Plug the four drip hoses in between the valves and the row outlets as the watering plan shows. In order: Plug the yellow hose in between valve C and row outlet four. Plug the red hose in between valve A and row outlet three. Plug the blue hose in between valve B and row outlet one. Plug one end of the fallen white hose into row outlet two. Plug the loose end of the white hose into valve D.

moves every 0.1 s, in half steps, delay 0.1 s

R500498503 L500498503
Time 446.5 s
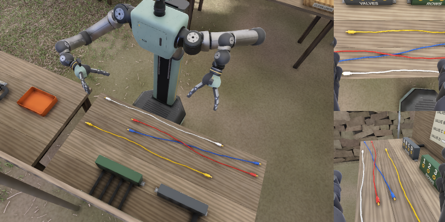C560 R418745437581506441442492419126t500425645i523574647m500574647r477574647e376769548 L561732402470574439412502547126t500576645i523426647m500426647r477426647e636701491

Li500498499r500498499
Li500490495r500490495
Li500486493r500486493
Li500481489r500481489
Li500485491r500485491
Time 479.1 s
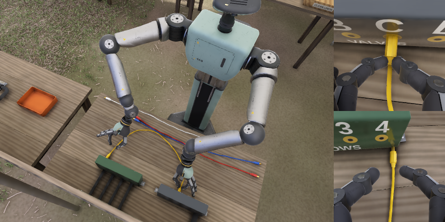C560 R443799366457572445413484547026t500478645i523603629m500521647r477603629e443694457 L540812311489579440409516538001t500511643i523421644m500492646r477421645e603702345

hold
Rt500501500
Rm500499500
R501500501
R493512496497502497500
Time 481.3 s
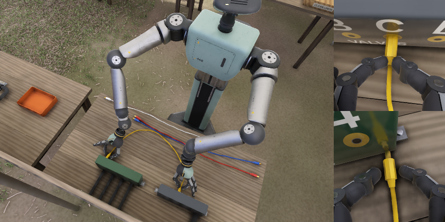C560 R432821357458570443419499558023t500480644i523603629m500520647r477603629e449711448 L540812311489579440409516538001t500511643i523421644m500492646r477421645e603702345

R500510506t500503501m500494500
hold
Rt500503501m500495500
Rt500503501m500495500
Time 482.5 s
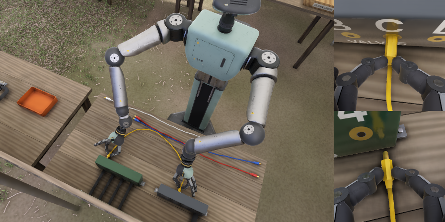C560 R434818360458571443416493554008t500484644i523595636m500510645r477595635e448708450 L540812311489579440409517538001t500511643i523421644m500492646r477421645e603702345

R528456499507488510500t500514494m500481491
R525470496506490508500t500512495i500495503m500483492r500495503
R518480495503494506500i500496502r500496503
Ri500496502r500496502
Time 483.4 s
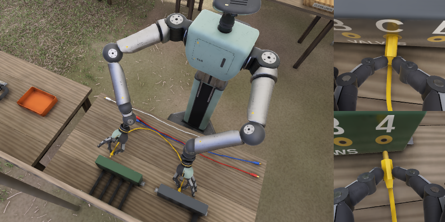C560 R439810359458571443413485546009t500484644i523582644m500511646r477584643e446701449 L540812311489579440409516538001t500511643i523421644m500492646r477421645e603702345

R497498486503502500500
R495498485i500497501r500498501
R494498486500502500500
R495498487
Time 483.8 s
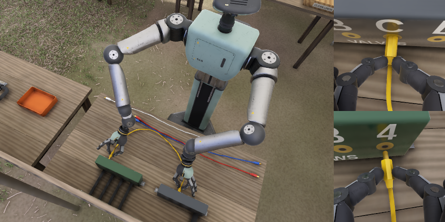C560 R438810356457572445413484547009t500484644i523578645m500511646r477582644e447702447 L540812311489579440409516538001t500511643i523421644m500492646r477421645e603702345

R498496487
R497496489
R497496489
R495496487t500514494m500480490r500499500
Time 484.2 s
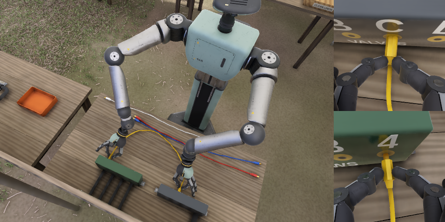C560 R437811354457572445413484547009t500484644i523578645m500511646r477581644e449702445 L540812311489579440409516538001t500511643i523421644m500492646r477421645e603702345

R494496483t500517493m500476488
Rt500519491m500472484r500499500
Rt500517492m500475484r500498501
R503498503t500517492i500501500m500475484
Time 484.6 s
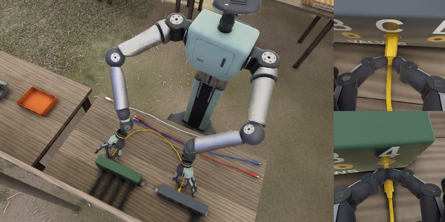C560 R436810351457572445413484547000t500490642i523578645m500502642r477580644e449703444 L540812311489579440409516538001t500511643i523421644m500492646r477421645e603702345

Rt500494503i500525484m500507504r500523485
Rt500498503m500503504
Rt500499502
Rt500502501m500499501 L503498503
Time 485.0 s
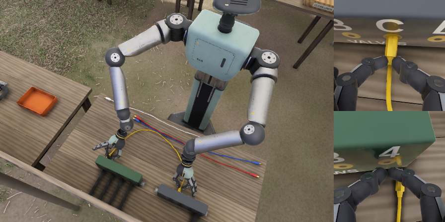C560 R436810351457572445413484547000t500488644i523599632m500505646r477599632e449703444 L540812311489579440409516538001t500511643i523421644m500492646r477421645e603702345

Rt500503501
Rt500504500m500499500
Rt500505500
Rt500506497i500499500m500491496
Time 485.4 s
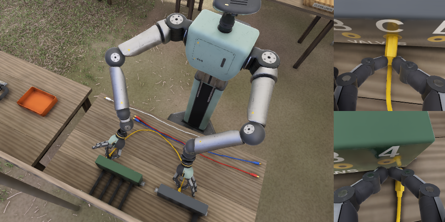C560 R436810351457571445413484547000t500490645i523602629m500506647r477602630e449703444 L540812311489579440409516538001t500511643i523421644m500492646r477421645e603702345

Rt500514493i500496503m500478488r500498502
R508498512497504497500t500510494i500497503m500483490
R511498526494510495500t500498498i500500501m500499497r500499500
R510498542491514492500t500488500i500502498m500514500r500501499
R508500551491518489500t500486501i500502498m500517501r500503497
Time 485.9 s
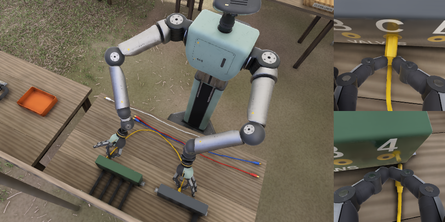C560 R437810354456571445415487551000t500491644i523600631m500504645r477600631e448703446 L540812311489579440409516538001t500511643i523421644m500492646r477421645e603702345

R503502547491518489500i500503497
R498500534491514492500
R498500520494508497500
R500500508499504499500t500499500m500500501
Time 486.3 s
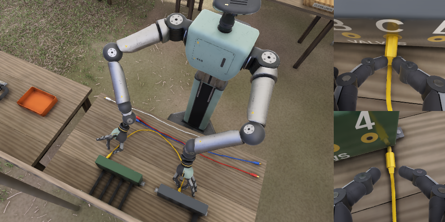C560 R437811363455571446421497561024t500479645i523600632m500520646r477600632e445704453 L540812311489579440409517538001t500511643i523421644m500492646r477421645e603702345

Rm500499500
Rm500499500
hold
R497508492
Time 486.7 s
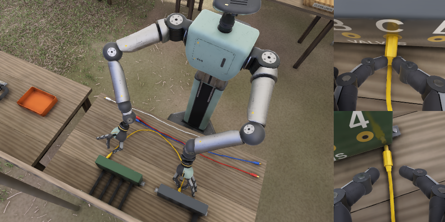C560 R437811364455571446422498563025t500478645i523600631m500520647r477600632e445704454 L540812311489579440409516538001t500511643i523421644m500492646r477421645e603702345

R487524482
R482534478
R482538478
R490532485
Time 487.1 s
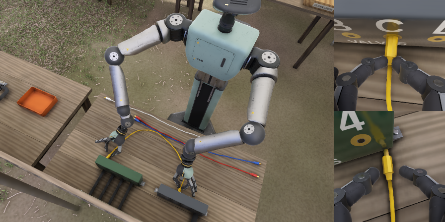C560 R433817360455571446422498563025t500478645i523600631m500520647r477600631e447708451 L540812311489579440409516538001t500511643i523421644m500492646r477421645e603702345

R495522493
R500510500
hold
R502502504
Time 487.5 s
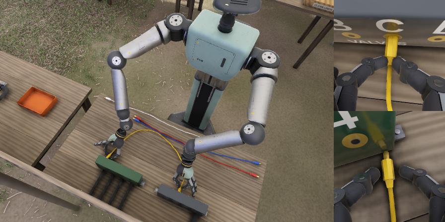C560 R432821358455571446422498563025t500478645i523600631m500520647r477600631e450711447 L540812311489579440409516538001t500511643i523421644m500492646r477421645e603702345

hold
Ri500502498m500499500r500503498
R502506504t500503501m500495500
R502510504t500504501m500495500
Rm500495500
Rt500504500i500503497m500495500
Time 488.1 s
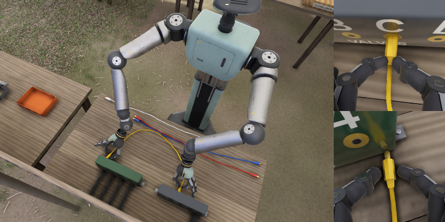C560 R432821357455570445422499563019t500480645i523599632m500517647r477602630e450712447 L540812311489579440409516538001t500511643i523421644m500492646r477421645e603702345

Rt500505500m500494500
Rm500494500
R496510507t500502500m500499500
Rt500508497i500503498m500487494r500498502
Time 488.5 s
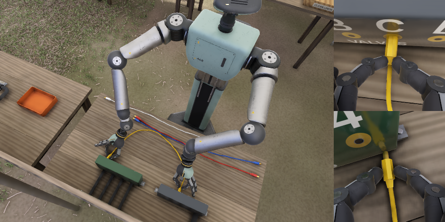C560 R433821357455570445422499563013t500482645i523599632m500513647r477602629e450712447 L540812311489579440409516538001t500511643i523421644m500492646r477421645e603702345

R498504511504498504500t500519491i500500499m500471483r500494505
R501494517506494505500t500528485i500496503m500460472
R509478519507488507500t500529484i500494505r500494505
R519460518507486510500t500528485i500494505m500462474r500494505
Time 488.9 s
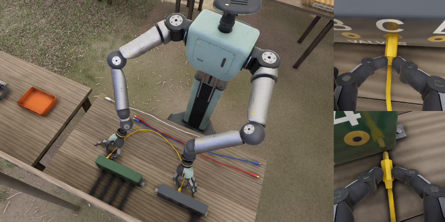C560 R433821358455571445421497561008t500484644i523598633m500510646r477598633e449711448 L540812311489579440409516538001t500511643i523421644m500492645r477421645e603702345

R526454510507484510500t500522489i500493505m500469481r500493505 L503496503
R527454500507484510500t500516493i500493505m500477488r500493505
R524466495506486508500t500512495i500493504m500481491r500493504
R518478492505490507500i500494504r500493504
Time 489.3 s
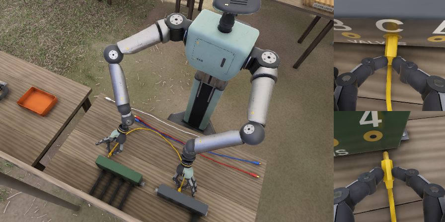C560 R437813360457571444415488551008t500484644i523591639m500510646r477591639e446703450 L540812311489579440409516538001t500511643i523421644m500492646r477421645e603702345

R513488495503494503500
Ri500497502r500494503
R501496501t500513495i500499500
hold
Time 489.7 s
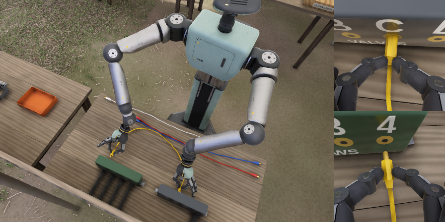C560 R440810359458571443412485546009t500484644i523585643m500510646r477584643e446701449 L540812311489579440409516538001t500511643i523421644m500492646r477421645e603702345

Rr500497501
Ri500497501m500481491r500497501
R501498499501500501500
R498500493503500500500i500496502
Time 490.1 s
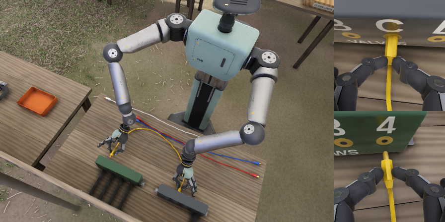C560 R439810359458571443413485546009t500484644i523582643m500510646r477578645e446701449 L540812311489579440409516538001t500511643i523421644m500492646r477421645e603702345

R495500487506500497500i500496502
R494500486
R495498487503502500500
R500498494
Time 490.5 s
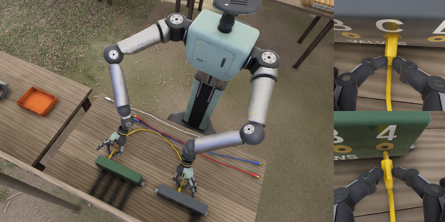C560 R438811356459573446412484546009t500484644i523579645m500510646r477578645e447701447 L540812311489579440409516538001t500511643i523421644m500492645r477421645e603702345

hold
hold
R500498497
R497498492
R497498489
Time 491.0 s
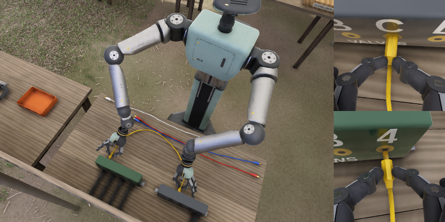C560 R437811355458573446413484546009t500484644i523578645m500510646r477578645e448702446 L540812311489579440409516538001t500511643i523421644m500492646r477421645e603702345

R495496487
R497496486t500515494m500479490
R494496483t500518492m500475487
R495496485t500520490m500471483
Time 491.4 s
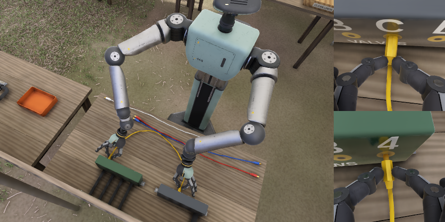C560 R437811353458574447413484546008t500484644i523578645m500510646r477578645e449702444 L540812311489579440409516538001t500511643i523421644m500492646r477421645e603702345

Rt500517492m500476485
Rt500513495m500481490
R501498501t500495503i500524484m500507504r500525484
R501498501i500519488m500512504r500520488
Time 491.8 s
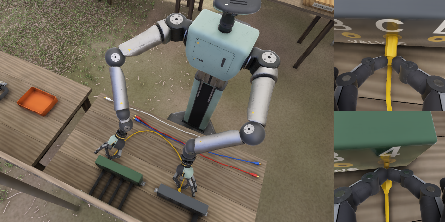C560 R436810351458573446413484546000t500490642i523578645m500502643r477578645e450702443 L540812311489579440409516538001t500511643i523421644m500492646r477421645e603702345

R505498510t500492502i500513491m500514503r500516489
R511496521t500490501i500508494m500514501r500508494
R514494529
R515492533i500505496m500505500
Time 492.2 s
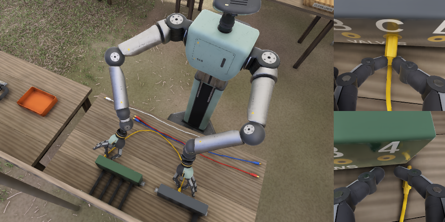C560 R437811353458573446413484546015t500483645i523598633m500515646r477600632e449702445 L540812311489579440409516538001t500511643i523421644m500492646r477421645e603702345

R512494528
R509496519
R506498511
hold
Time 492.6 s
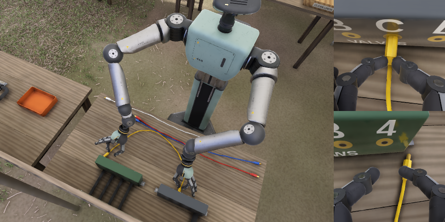C560 R439810358458573446413484546024t500478645i523602629m500520646r477602629e447701448 L540812311489579440409516538001t500511643i523421644m500492646r477421645e603702345

hold
hold
R489502506497510497500
R475506509491520495500
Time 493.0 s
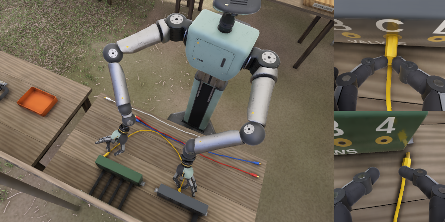C560 R439810359458573446413484547025t500478645i523602629m500520646r477602629e447701448 L540812311489579440409516538001t500511643i523421644m500492646r477421645e603702345

R467510513490526493500
R465514511490526493500
R473524505488526495500
R483532498490524496500
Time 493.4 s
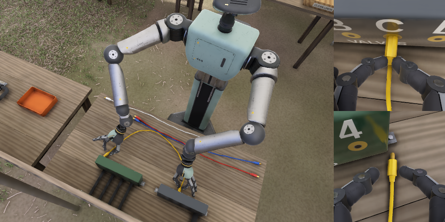C560 R431813361452572450423493563025t500478645i523602629m500520646r477602629e447705450 L540812311489579440409517538001t500511643i523421644m500492646r477421645e603702345

R493534496494516497500
R499532499496510499500
R503524500
R503514503
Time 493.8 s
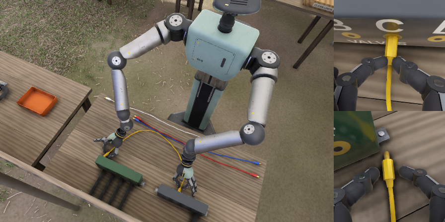C560 R429821360448571452431497572024t500478645i523602629m500520646r477602629e450712447 L540812311489579440409516538001t500511643i523421644m500492645r477421645e603702345

R502508504
hold
hold
R502510504t500502500m500497500
R502512504t500503500m500496500
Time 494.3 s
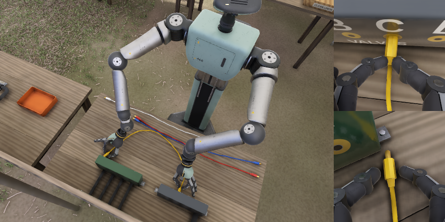C560 R429821360448570452431498572023t500479644i523602629m500520646r477602629e451713447 L540812311489579440409516538001t500511643i523421644m500492646r477421645e603702345

Rt500503501m500496500
Rm500495500
Rt500503501m500495500
Rt500503501m500495500
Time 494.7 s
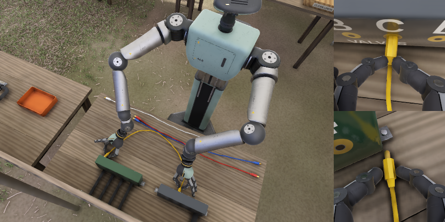C560 R430821359448570451431499572015t500482644i523602629m500515646r477602629e451713447 L540812311489579440409516538001t500511643i523421644m500492646r477421645e603702345

Rt500504501m500495500
R496510510t500503499m500493497
R499502516506494503500t500514494i500495504m500477488r500496503
R504490520509486505500t500525487i500494505m500464477r500494505
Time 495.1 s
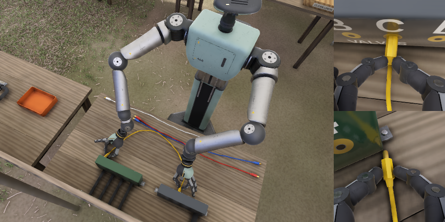C560 R430821360448570451430499572011t500483645i523602629m500512646r477602629e451713447 L540812311489579440409516538001t500511643i523421644m500492645r477421645e603702345

R518472516510478507500t500529484i500494505m500462474r500494505
R529454510509474508500t500526486i500494505m500465478r500494505
R537452499507474510500t500520491i500494505m500472485r500494505
R538460489507474510500t500514494i500493505m500480491r500493505
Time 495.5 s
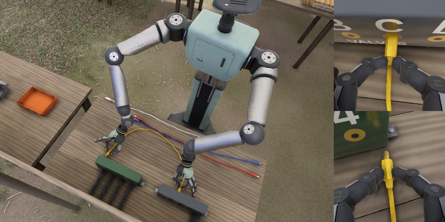C560 R434815362453571447420490559008t500485644i523595635m500510645r477595635e447707450 L540812311489579440409517538001t500511643i523421644m500492645r477421645e603702345

R531472487506478508500t500512495i500493504m500482492r500493504
R521482489503484506500i500493504r500495503
R513490495503492503500i500493504m500481491r500494503
Ri500493504r500493504
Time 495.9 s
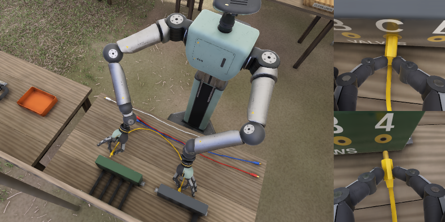C560 R440810359457570443413484546009t500485644i523586641m500511646r477587640e446701449 L540812311489579440409516538001t500511643i523421644m500492645r477421645e603702345

hold
Ri500496502r500495502
R501498501
R497500494501502499500
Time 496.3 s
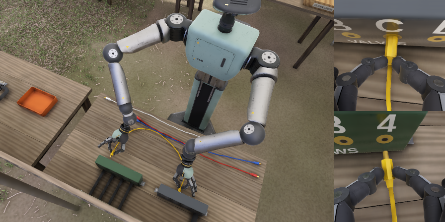C560 R440810359457571444413484546009t500484644i523580644m500511646r477580644e447701449 L540812311489579440409516538001t500511643i523421644m500492645r477421645e603702345

R494500486503504497500i500498501r500498501
R494500483
R495498485501502499500
R498498490
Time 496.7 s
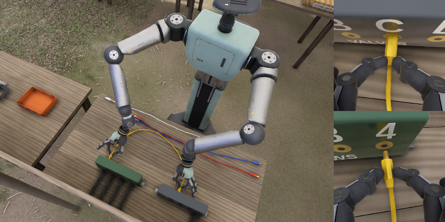C560 R438811356457572446413484547009t500484644i523579645m500511646r477578645e448702447 L540812311489579440409516538001t500511643i523421644m500492645r477421645e603702345

hold
hold
hold
R500496497t500511496m500483492
R498496493m500484493
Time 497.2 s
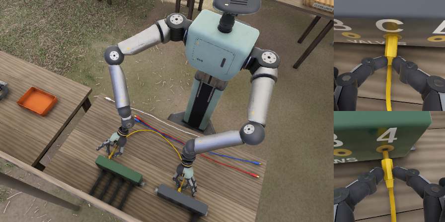C560 R438811355457573446413485547009t500484644i523578645m500511646r477577645e448702446 L540812311489579440409516538001t500511643i523421644m500492646r477421645e603702345

R498496493t500510496m500485493
R498498493m500486494
Rt500510496
R500496497t500512495m500483492
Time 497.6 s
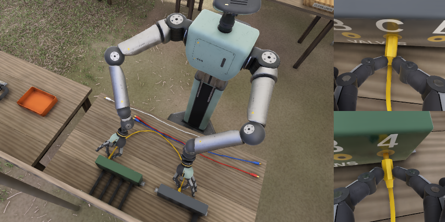C560 R437811354458573446413485547009t500484644i523578645m500511646r477577645e449702445 L540812311489579440409516538001t500511643i523421644m500492646r477421645e603702345

Rt500513494m500480490
Rt500515494m500478489
Rt500517492m500475487
Rt500519491m500473485
Rt500520491m500472484
Rt500519491
Rt500521490m500469482
R498496496t500522489m500467480
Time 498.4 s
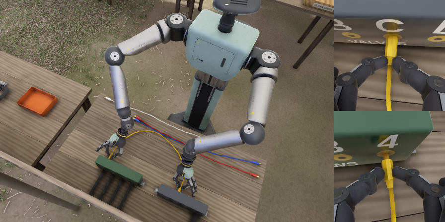C560 R437811354458573446413485547008t500485644i523578645m500511646r477577645e449702445 L540812311489579440409516538001t500511643i523421644m500492645r477421645e603702345

hold
R498496493
R497496492
R497494492
hold
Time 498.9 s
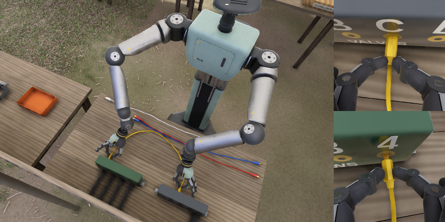C560 R437811353458573446413485547008t500485644i523578645m500511646r477577645e449702444 L540812311489579440409516538001t500511643i523421644m500492646r477421645e603702345

hold
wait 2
R497496489
R495496487
hold
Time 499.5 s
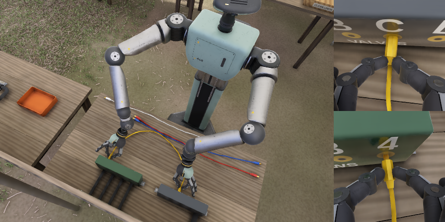C560 R437811353458573446413484547008t500486644i523578645m500511646r477577645e449702444 L540812311489579440409516538001t500511643i523421644m500492646r477421645e603702345

hold
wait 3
Rt500511495m500482491
R500496497t500499500m500499500
Rm500501500
